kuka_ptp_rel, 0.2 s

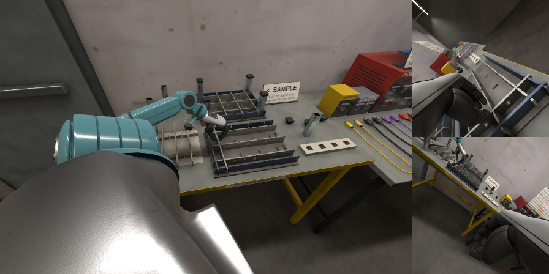R joints 106 72 -110 100 117 -51 -43, 462 -318 225, 0 1 -100, 50 87 1, 13, tips 15 33 124, 21 61 125, 5 60 125. L joints -23 54 29 98 82 -57 -37, 371 509 96, 8 -2 -100, -93 35 -8, 12, tips 15 -33 125, 21 -60 126, 4 -60 125. Torso joints 396. Base. Head 62 44. Camera 80 72 607, 34 63 -70, 88 -48 0

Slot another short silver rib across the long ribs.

R: PTP_REL {A1 -0.03, A2 -0.07, A3 0.00, A4 -0.09, A5 0.04, A6 0.00, A7 -0.03}
R: GRIP(12.7)
L: PTP_REL {A1 0.09, A2 0.03, A3 -0.09, A4 -0.06, A5 -0.01, A6 0.01, A7 0.01}
L: GRIP(12.6)
SET_base({forward 0.6, left -0.1, turn_left 0.11})
